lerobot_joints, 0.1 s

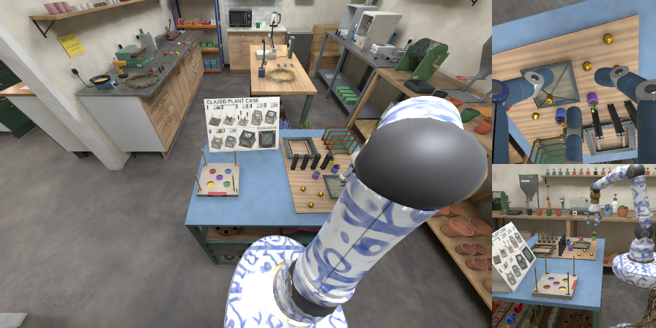R joints 1 8 -39 108 6 66 -89, 365 -230 1118, -1 1 -100, 69 72 0, 49, tips 0 -32 147, 28 16 147, -28 16 147. Torso joints 583. Base. Head 0 49. Camera 19 151 1605, 66 0 -75, 0 -100 0
{"j1.pos": 1.2, "j2.pos": 8.3, "j3.pos": -39.4, "j4.pos": 108.5, "j5.pos": 5.8, "j6.pos": 65.7, "j7.pos": -89.1, "grip.pos": 34, "thumb_x.pos": 0.0, "thumb_y.pos": -32.1, "thumb_z.pos": 146.5, "index_x.pos": 28.2, "index_y.pos": 16.2, "index_z.pos": 146.8, "middle_x.pos": -28.1, "middle_y.pos": 16.1, "middle_z.pos": 146.6, "t1.pos": 582.9, "forward.pos": 0.0, "left.pos": 0.0, "turn_left.pos": 0.0, "pan.pos": 0.0, "tilt.pos": 48.7}

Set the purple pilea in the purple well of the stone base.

{"j1.pos": 1.2, "j2.pos": 8.1, "j3.pos": -39.5, "j4.pos": 108.6, "j5.pos": 5.8, "j6.pos": 65.7, "j7.pos": -89.2, "grip.pos": 34, "thumb_x.pos": 0.0, "thumb_y.pos": -32.0, "thumb_z.pos": 146.5, "index_x.pos": 27.7, "index_y.pos": 16.4, "index_z.pos": 146.1, "middle_x.pos": -27.7, "middle_y.pos": 16.6, "middle_z.pos": 146.1, "t1.pos": 582.8, "forward.pos": 26.3, "left.pos": 10.1, "turn_left.pos": -0.2, "pan.pos": -0.1, "tilt.pos": 48.7}
